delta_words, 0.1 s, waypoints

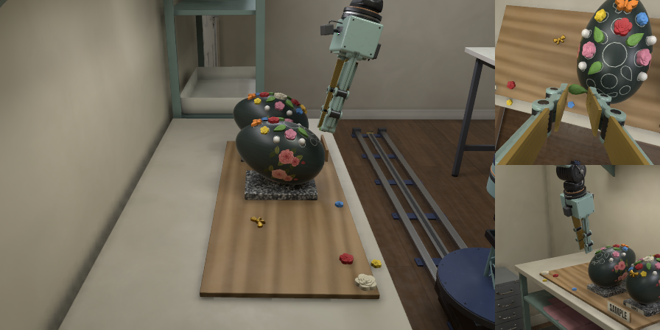R 195 363 1016, -28 94 -20, -4 20 98, 33. Base. Camera 1446, 0 43 90, 100 1 0

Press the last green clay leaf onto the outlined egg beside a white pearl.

R left 13 up 15 away 48 tipnear 12 cw 29 tipright 3 close 5 B500501500
